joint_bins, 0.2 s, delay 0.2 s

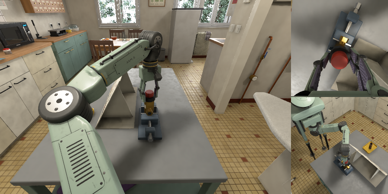R joints -50 109 75 81 -107 -107 -68, 766 60 149, 0 0 -100, -52 85 0, 57. Torso joints 579. Base. Camera 244 11 488, 83 11 -55, 13 -99 0

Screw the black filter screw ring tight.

128 129 130 128 126 129 211 98 128 128 128 128
